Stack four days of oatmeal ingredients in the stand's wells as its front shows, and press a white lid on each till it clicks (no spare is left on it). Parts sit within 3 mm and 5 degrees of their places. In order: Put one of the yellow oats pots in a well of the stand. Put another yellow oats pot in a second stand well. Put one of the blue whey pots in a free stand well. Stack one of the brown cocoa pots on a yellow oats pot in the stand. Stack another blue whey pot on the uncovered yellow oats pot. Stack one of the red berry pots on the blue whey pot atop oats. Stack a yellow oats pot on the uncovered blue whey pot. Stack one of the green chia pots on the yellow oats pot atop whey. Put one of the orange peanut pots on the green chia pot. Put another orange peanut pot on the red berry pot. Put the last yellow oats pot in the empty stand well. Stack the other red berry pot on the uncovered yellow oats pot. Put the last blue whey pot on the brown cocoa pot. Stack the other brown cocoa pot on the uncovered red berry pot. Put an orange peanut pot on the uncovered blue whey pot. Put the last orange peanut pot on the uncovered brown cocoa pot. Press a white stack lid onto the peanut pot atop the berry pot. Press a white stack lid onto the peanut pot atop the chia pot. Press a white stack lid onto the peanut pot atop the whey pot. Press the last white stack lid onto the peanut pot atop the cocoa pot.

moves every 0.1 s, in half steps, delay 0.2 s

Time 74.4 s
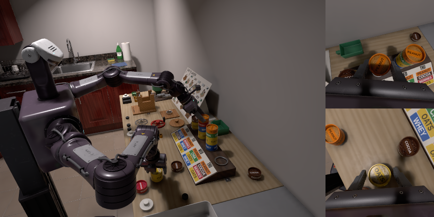C527 R482676430505594534599500486070e467591336 L546642489563577491485500401055e428582511

R497498500501500498481 L496500499500500500516
hold
L496498502
hold
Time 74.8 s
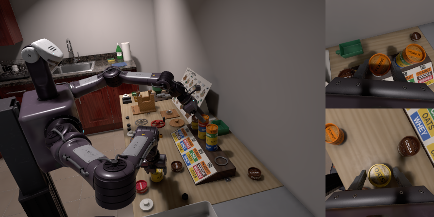C527 R482676430505594535599500486070e467592335 L546642489563577491485500401055e428582511

hold
hold
R497496500 L494496500
R497486500498500499495 L494490500
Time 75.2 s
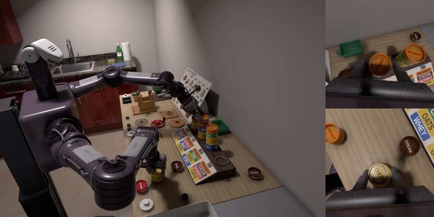C527 R482676430505594535599500486055e467592335 L546642489563577491485500401071e428582511

R499474502 L496482502
R510458504500502500500 L495472503
R524446506500504500500 L490462505
R552448508499506502500 L484460515
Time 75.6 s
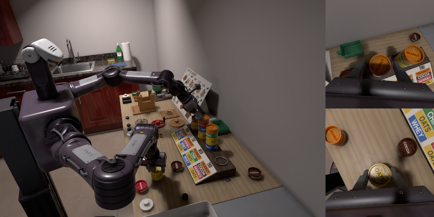C527 R483671430506594534599499485055e467591335 L546639489563577491485500401071e428581511

R577456512499508502500 L476466524
R590466516500508500500 L467480540
R596474515501510498500e525474538 L458498551e469488553
R599478515500510497500 L454516555
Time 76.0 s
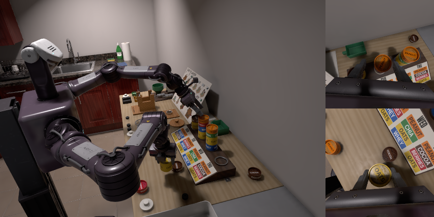C527 R499661432506594534598501480055e470587340 L542632494564577491485501401071e424576517

R600476513500510497500 L454532553
R600480513500510500500 L459544547
R600482513500510500500 L466546539
R601486512500510497500 L472540529
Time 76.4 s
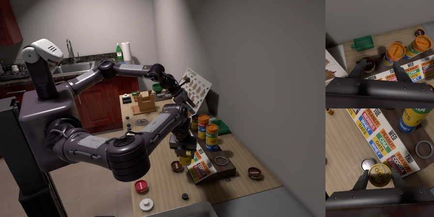C527 R522657436509594533596501472055e476582350 L533638506564577491485500401071e416577531

R600488513500512497500 L477532523
R596490512500512500500 L484522515
R587494513501510498500e525492581 L489512509
R570504508500506497500 L492506506
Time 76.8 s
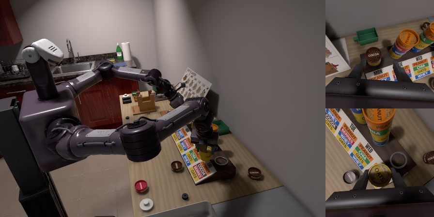C527 R542655438511594532594501465055e481580360 L529646511563577491485500401071e412580536

R551510505500504497500
R531516504500504497500
R516514503
R506508500500502500500
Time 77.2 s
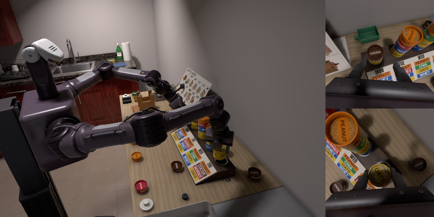C527 R557657440513594532592500461055e485579374 L528647512563577491485500401071e411581537

hold
hold
R494498500
hold
hold
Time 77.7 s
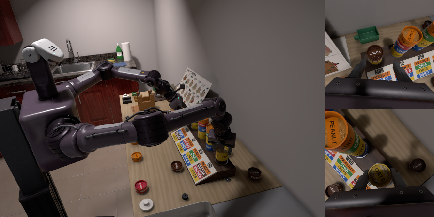C527 R559659440514594532592500460055e486581376 L528647512563577491485500401071e411580537

hold
R494498500
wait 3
R496504499
R496512499
R496516499
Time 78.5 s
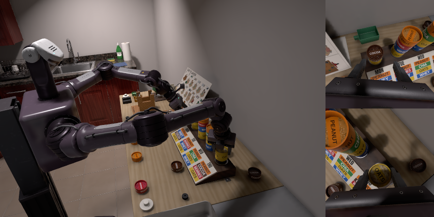C527 R559659440514594532592500460055e486581376 L528647512563577491485500401071e411580537

R497516500
R497512500
R497506500500500500516
hold
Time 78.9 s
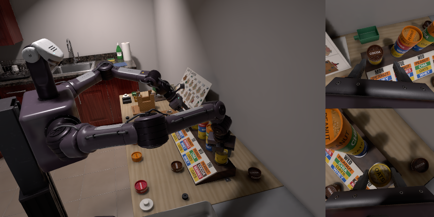C527 R559662440514594532592500460055e486583376 L528647512563577491485500401071e411580537

R494498500
R494498500
hold
hold
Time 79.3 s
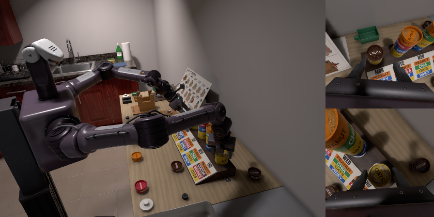C527 R559664440513594532592500460071e486583376 L528647512563577491485500401071e411580537

R497496500
R497486500
R496474499
R492456493500502497500
R491446486498504499500
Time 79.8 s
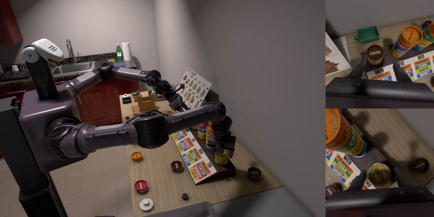C527 R559662440513594532592500460071e486583376 L528647512563577491485500401071e411580537

R487458470500508500500
R483478456500514500500
R485492457500512500500
R488500471500508500500
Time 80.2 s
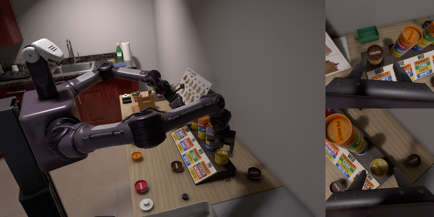C527 R557653435516594531590499456071e484579371 L528647512563577491485500401071e411580537

R492500488
hold
R496498502
hold
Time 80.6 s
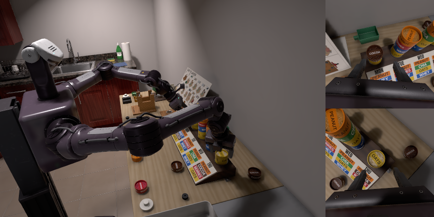C527 R555653429517594530587499451071e482579364 L528647512563577491485500401071e412581537

hold
hold
R497500497
hold
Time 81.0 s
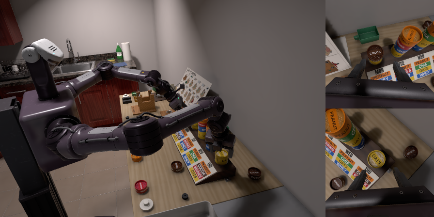C527 R555653429517594530587499451071e482579364 L528647512563577491485500401071e411581537

R497498500
hold
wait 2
B500502499
B499506496
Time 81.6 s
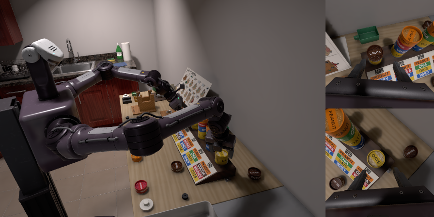C527 R556653429517594530587499451071e482579364 L528647512563577491485500401071e411580537

B498513491
B498520486
L493496505498500499500 B497527481
B496533477
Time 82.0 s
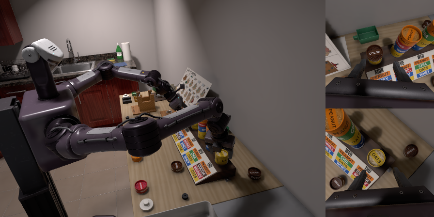C527 R554653428518594530586500449071e477579365 L528647512563577490483500401071e411581540

B496539473
L496498499 B496545469
B495550466
B495554463
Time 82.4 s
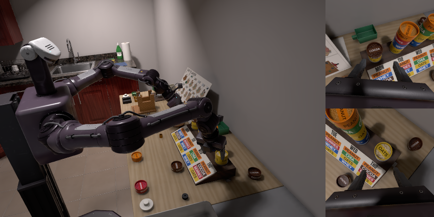C527 R545653428520594528583499444071e467579369 L525647513563577485477500403071e410581548

B495557460
B495561457
B495565455
B495567454
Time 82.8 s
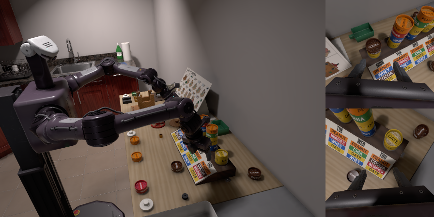C527 R531653428523594526576499435071e446579379 L520647515560577478466500406071e411581563

B494569453
B494570452
L497498500 B494570451
B494570451
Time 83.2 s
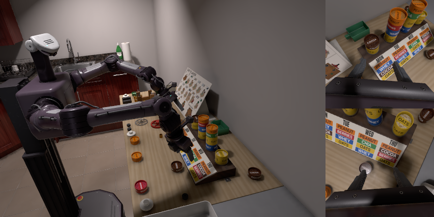C527 R513653430526594522566499425071e423579394 L516647518557577470453500412071e414581581

B494569452
B495567453
B495565455
B495563457
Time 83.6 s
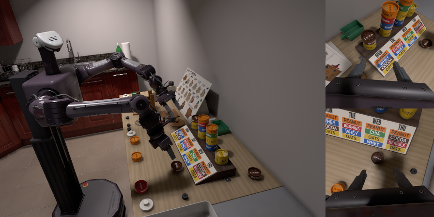C527 R493653436530594518552499415071e395579418 L510647522551577460439500421071e421581603

B495559459
B495555462
B495550465
B496544469
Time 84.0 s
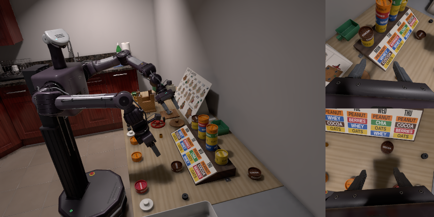C527 R478653443532594513540499408071e379579437 L506647526545577454429500430071e429581617

B496539473
B496533477
B497527481
B498521485
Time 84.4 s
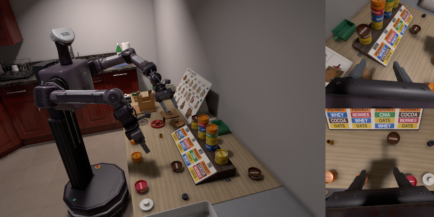C527 R469653449533594510532499405071e370579451 L504647529541577450422500437071e435581627

B498514490
B499507495
hold
hold
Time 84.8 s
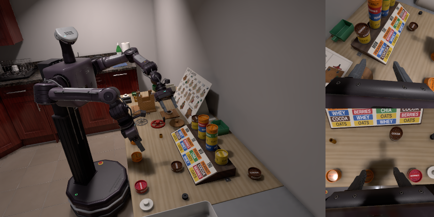C527 R464653452533594509528499404071e366579457 L503647530538576448420500440071e438581630

hold
hold
hold
hold
